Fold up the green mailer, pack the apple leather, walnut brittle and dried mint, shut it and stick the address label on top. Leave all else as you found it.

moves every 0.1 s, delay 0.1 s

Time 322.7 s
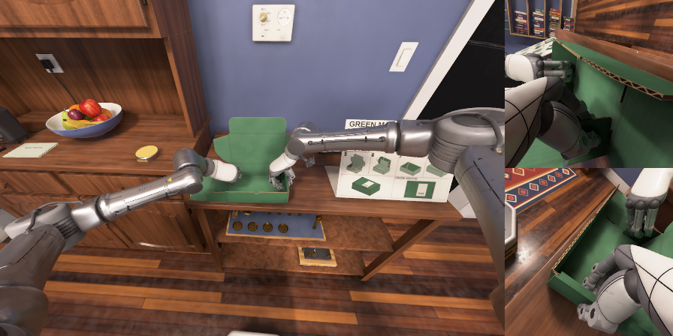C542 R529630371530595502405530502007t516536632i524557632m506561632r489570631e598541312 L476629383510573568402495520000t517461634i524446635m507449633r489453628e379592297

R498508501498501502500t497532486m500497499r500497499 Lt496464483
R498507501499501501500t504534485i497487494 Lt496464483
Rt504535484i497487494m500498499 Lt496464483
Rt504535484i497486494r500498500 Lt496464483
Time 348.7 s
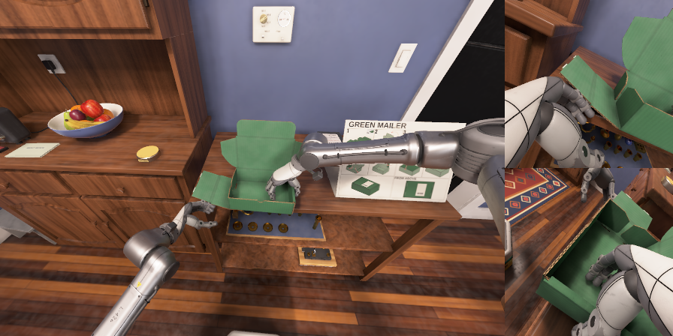C542 R529632361520598500402520507070t512508634i524595635m506594635r488594631e608544308 L460637343582550528532499405050t513484634i524416636m506421635r488414631e397639223

Ri501516499 L505486516500509500500i501497500m501488502
Ri502515499 L508485518501511500500m501495501r501491501
Ri502514499 L511485519502513500500m500499500r501487502
Rm501501500 L509489515501513500500m500502500r501486502
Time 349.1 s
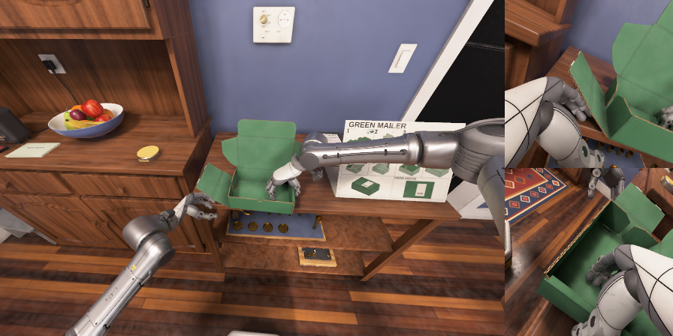C542 R529632361520598499402520507071t512508634i524596636m506594636r488594631e608544309 L463631348585550519523499403055t513485634i524414636m507412636r488425630e389635235

Ri502513498 L505493507501509500500i501499500r501496500
Lm500502500r500499499
Ri501512498 L501500499500501500500r500502499
Rm499501500 Li502499500
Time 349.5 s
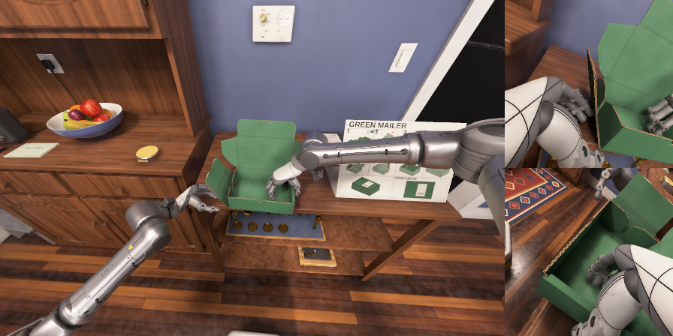C542 R529632361519598499402519507071t512508634i525597635m507594636r488594631e608544308 L465628351586550509510500401055t513485634i524413635m507414636r489412632e381628244

Ri501511499 Li502500500r500501500
Ri501510500 L501501500501501501500
L501500502502506503500i501501500
Ri501509500 L500500504504512505500
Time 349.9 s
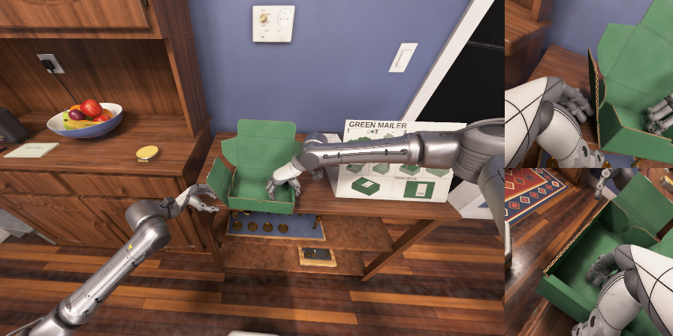C542 R529632361519598499402519507071t512508634i525596635m507594635r488594631e608544308 L465627351586550509510500401055t513485634i525413635m507414636r489414631e380628244

L499500505505515505500
Ri501508500 L498500506505516506500t500499500i500501500
L499499506505516506500
L499499506505515506500e482457545
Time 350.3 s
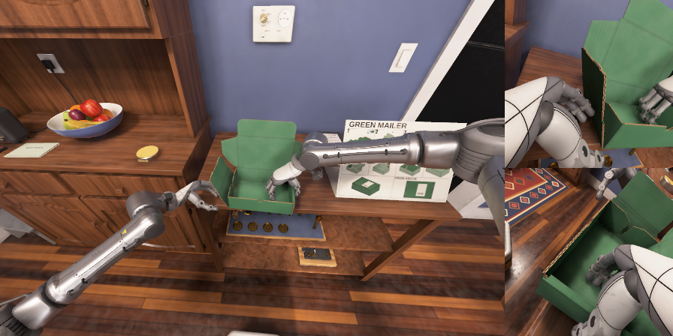C542 R529632361519598499402519507070t512508634i525596635m506594636r488594631e608544308 L465627353583556496491506401054t513484634i526415635m507414636r489414631e370616254

Ri501508500 L499499505505515506500e488459544
Ri501507500 L499498506505515507500
L500498507505515507500
L501498507505516507500i500498500
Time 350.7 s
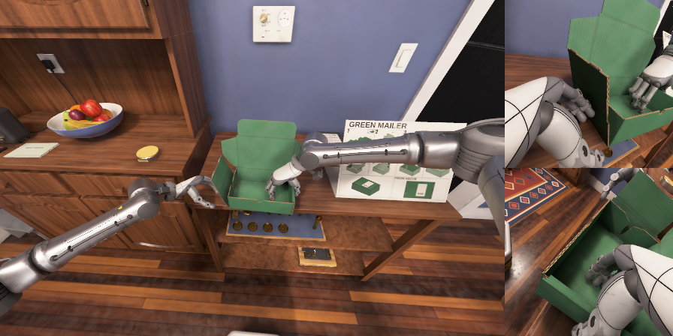C542 R529632361519598499402519507070t512508634i525595636m506594636r488594631e608544308 L464627355575564483469512406052t513484634i525416635m507414636r489414631e362599266

L501498506505516506500i500497500
Ri502506500m501501500 L502497506505515506500
L503498505508513504500i501496500
L504499504512511502500
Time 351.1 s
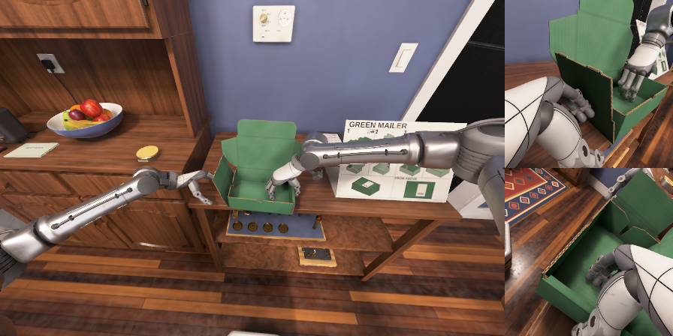C542 R529632361519598499402519507070t512508634i525595636m506594636r488594631e608544308 L463626357565571474450514415052t513484634i525417635m507414636r489414631e362591277

Ri501505500 L503500503514511501500
L503500504513510501500i501496501
L504500504513510500500
Ri501504500 L504500504513510500500
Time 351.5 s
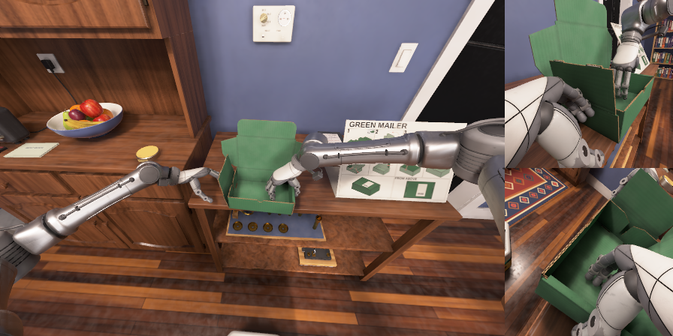C542 R529632361519598499402519508070t512508634i525595635m507594635r488594631e608544307 L464626359559577476436526428053t513484634i525415635m507414636r489414631e365593279

Rt500500499m500501500 L504500503513510500500
L504499504513510500500
L503495504512510500500i500499500
Ri500503501 L504491503511509499500
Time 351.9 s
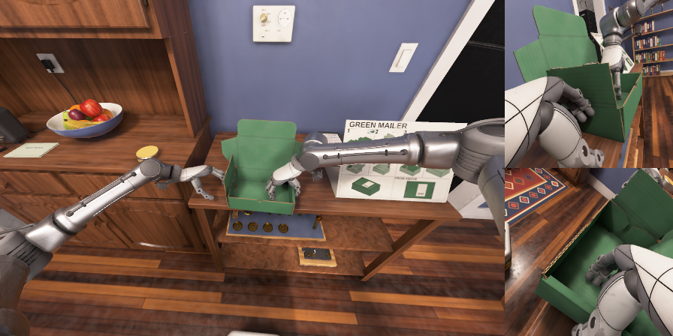C542 R529632360519598499402519508070t512508633i525595635m507593635r488594631e608544307 L465625361556581483426540446053t513484634i525414636m507414636r489414631e368596281

Rt500500501 L503489503510508498500
L503489503510508497500
L503488504510508497500
Ri501503501 L504489504509508497500i500499499
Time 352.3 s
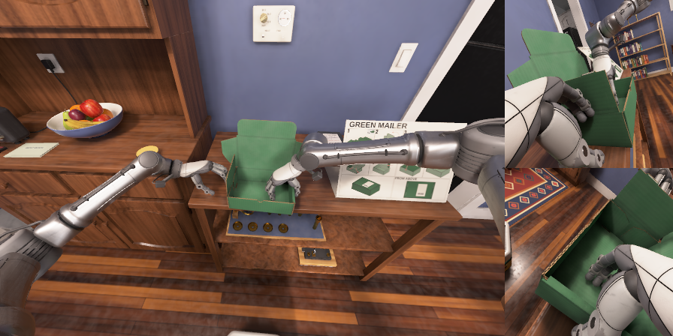C542 R529632360519598499402520508071t512507634i525595635m507594635r488594631e608544308 L466621362556582488421548461053t513484634i525414636m507414636r489414631e371598283

L509493503509509497500
Rt500502500i501502501 L513496502509510497500
L515498502508511497500
Ri501502501 L516499502508511496500i501495501
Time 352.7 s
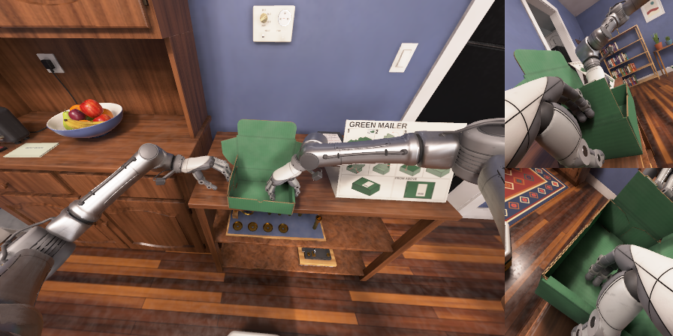C542 R529632360519598499402520508071t511507634i525595635m507594635r488594631e608544308 L469617364559581493420557481051t513484634i524418634m507415636r489414631e375600287

Rt500502500 L516502502507511496500i501493502m500499500
L515506502507511497500i501492502m500498500
Rm499501500 L514507502507511497500i501493501
Ri501502501 L514508502506510498500i500494500m500498500
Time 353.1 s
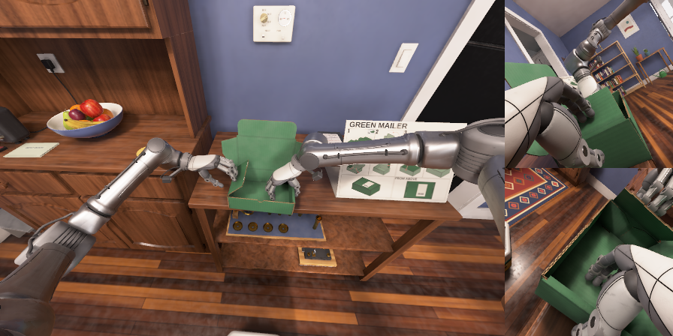C542 R529632360519598499402519508070t512508634i525594635m507594635r488594631e608544307 L474617365562578492422562500052t513484634i525415636m507416635r489414631e383603292

Rm499501501 L512508502501508502500i500498500
L511509502497505507500t500501500i499502500m500496501
Rm501500500 L510509501495504510500i500504500m500496501
L509509501496504510500
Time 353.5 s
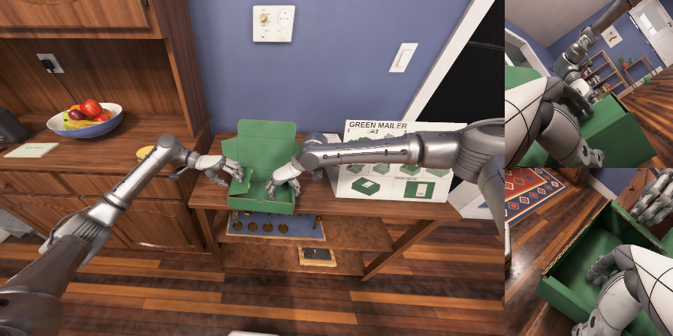C542 R528632360519598499402519508070t512508634i525594636m506594635r488594631e608544307 L479619366560579487422561511055t513484634i525411636m507415635r489414631e390603298

Ri501501501 L506506501
L503503500499501503500
Rm500499500 Lm500501501
hold
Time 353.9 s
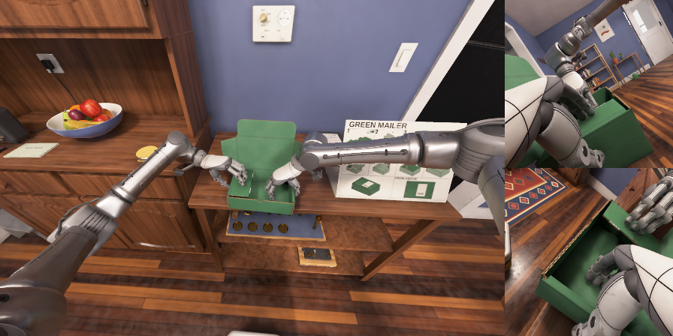C542 R528632360519598499402519508070t512508634i525594636m507594635r488594631e608544307 L480621366552583482417555512055t513484634i525414636m507412635r489414631e392600302

L500502500
Lm500502500
Ri501501500
Lm500503499
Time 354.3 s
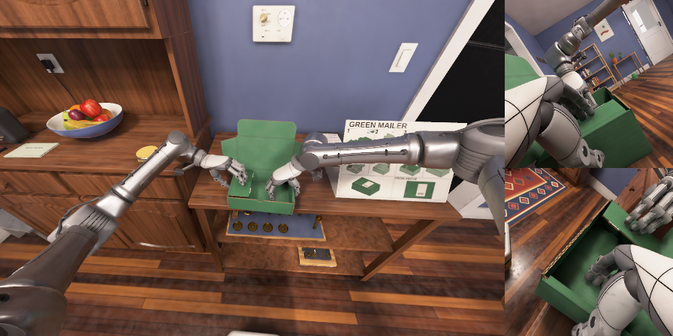C542 R528632360519598499402519508069t512508634i525594636m507594635r488594631e608544307 L480621366552583481417555512055t513484634i525414636m507412636r489414631e392600302

L501502500501499502500
Ri501500501 L502503499503499508500t500499500m500504499e509489514
L503504499505499515500m500502500
Rm500501500 L504504499506498518500i500501500m500503500
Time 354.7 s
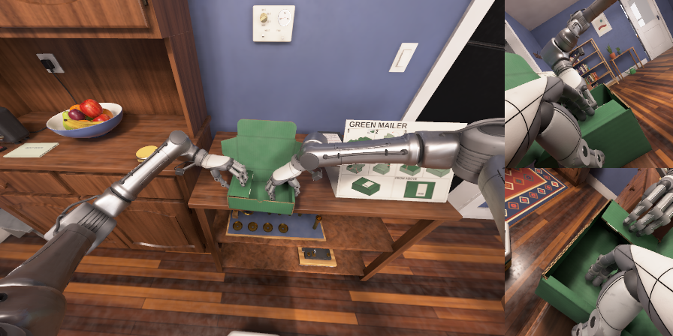C542 R528632360519598499402519508069t512508634i525594635m507593635r488594631e608544307 L481622366546587484413548513054t513484634i525414636m507413635r489414631e391598303

L505504499506498518500t500499500m500501500r500502500
L505505499506499517500m500502500r500501500
Ri501499501 L505505499506499517500t500498500i500503500m499500500r500502500
L504505499506499518500t500496499i499503499m500502500r500505500
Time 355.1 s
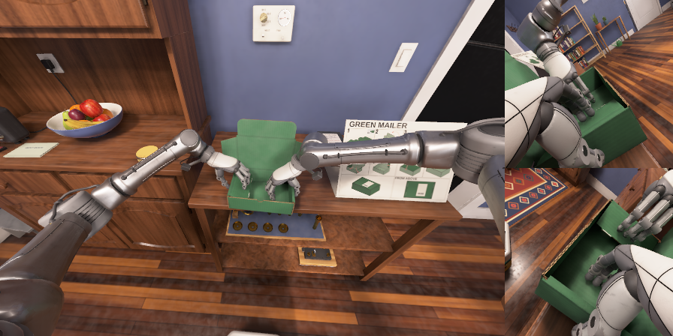C542 R528632360519598499402519508070t512508634i525594635m507594635r488594631e608544307 L481624366523597492404524515053t513483634i525415636m507414635r489415631e390592306

L503506499506500519500t500493499i499504499
L503507499506501518500t500493499i499504499m500503500r500504500
L502507499507501518500t500494500i500504500m500503500r500503500
L501506499507502518500t500496500i500504500m500503500r500503500
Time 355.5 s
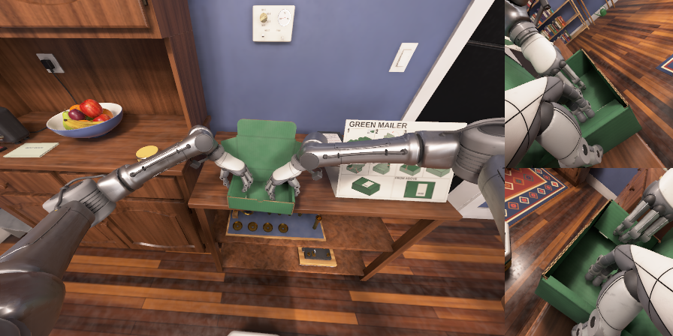C542 R528632360519598499402519508070t512508634i525594635m507594635r488594631e608544307 L481626366498600501401498516043t514477633i524419635m507416635r489420631e392586311

L500506498507502518500t500497500i500504500m500503500r500503500
L501507498507503518500t500497500i500504500m500504500r500503500
Ri501498501 L501506499507502516500t500497499i500504500r500503500
L501504499504501510500t500496499i500504500m500503500r500503500
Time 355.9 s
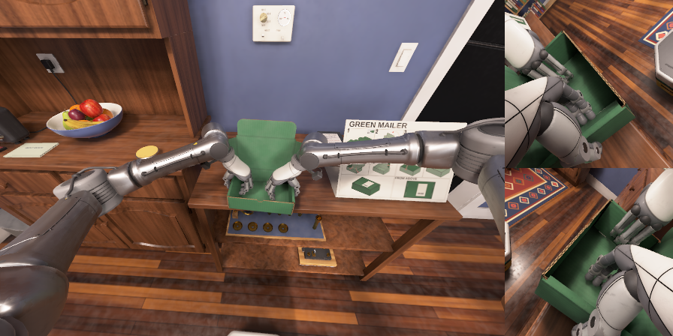C542 R528632360519598499402519508070t512508634i525594635m507594635r488594631e608544307 L480628366473596511406471517035t515473634i525423635m507421635r489424631e397581316

Rm499500501 Li500504500m500503500r500503500
Lt500497500
Lt500497500r500502500
Lt500497500i500503500m500501500r500502500
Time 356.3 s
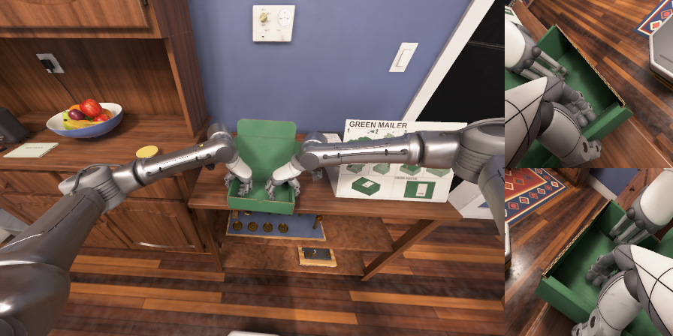C542 R528632360519598499402519508069t512508634i525594635m506594635r488594631e608544307 L480628366468594513408466517030t515471633i525425635m507424635r489427631e400579317

L500502500t500496499i500504499m500502499r500502500
Rt500500501 L500503501499500500500t500494499i500506499m500503499r500502500
Ri501498501 L500504501498499499500t500493499
L500505501498498498500t500492498i499506499m500502500
Rt500502500m500499500r500499500 L500506501498498498500t500491498i499506499m500502500r500501500
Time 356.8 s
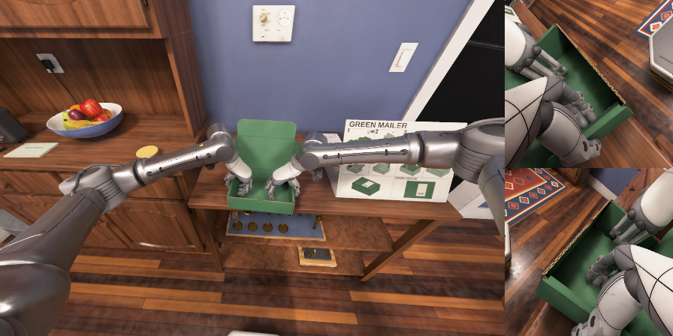C542 R528632360519598499402519508071t511507634i525594635m506594635r488594631e608544307 L480629366468594512407467516027t515469633i525426635m507426634r489430631e400580317

Rt500509499i500495500m500497499r500495500 L500507501498498499500t500489498i499507499m500503500
Rt501519499i500489500m500494499 L499508502498498499500t500488497
Rt501524497i499486499m500493499r500496500 L499508502497498499500t501486497
Rt500513499i500489500m500497500 L498509502497498499500t501485496i499506499
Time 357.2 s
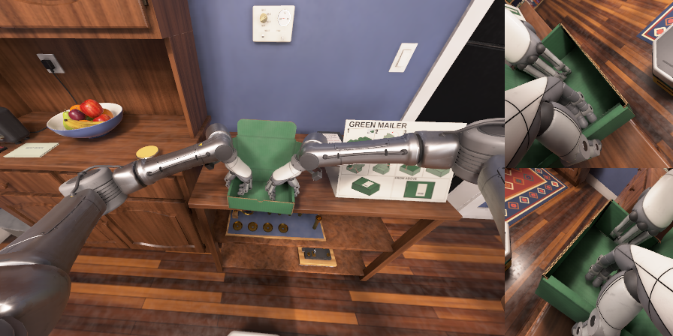C542 R528632361519598499402519508064t512512634i524595635m506591635r488590631e608544308 L480629367471595508406470515025t515470634i525428635m507427634r489431631e399581317

Rt499505500i500491501m500501501 L498510502498497499500t501484495i499507498m500503499
Rt499500500i500493501m500504500 L498510502498498499500t501483495
Rt499498500i500494501m500504500 L498510502t501482494i499507498m500504499r500502500
Rt499497500i500496501 Lt501481494i499508498
